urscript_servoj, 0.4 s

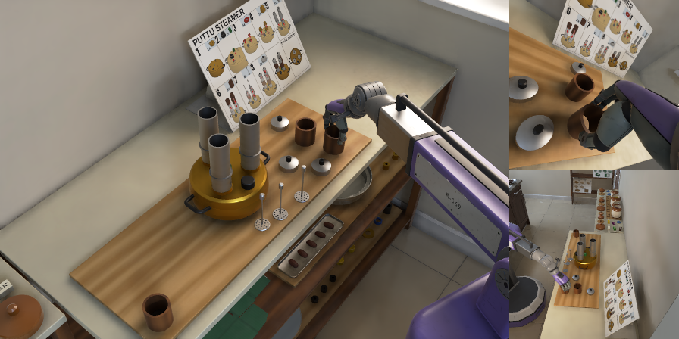R joints 8 83 119 2 -46 -4, 752 -73 82, 0 0 -100, 100 -9 0, 52, tips 16 13 122, 21 80 123, 4 81 123, -12 74 120, -27 76 107. Torso joints 700. Base. Camera -201 689 1148, 62 -33 -71, -48 -88 -1
servoj([0.1342, 1.4423, 0.119, 0.0426, -0.7967, -0.0645])
rq_move(111)
set_thumb([0.016, 0.013, 0.122])
set_index([0.021, 0.080, 0.123])
set_middle([0.004, 0.081, 0.123])
set_ring([-0.012, 0.074, 0.120])
set_little([-0.027, 0.076, 0.107])
set_torso([0.700])
set_base([0.000, 0.000, 0.0000])

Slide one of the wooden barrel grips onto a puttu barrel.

servoj([0.1175, 1.5863, 0.112, 0.0253, -0.9398, -0.0366])
rq_move(152)
set_thumb([0.016, 0.029, 0.119])
set_index([0.021, 0.068, 0.122])
set_middle([0.004, 0.072, 0.122])
set_ring([-0.012, 0.071, 0.119])
set_little([-0.027, 0.075, 0.108])
set_base([0.000, 0.000, -0.0003])
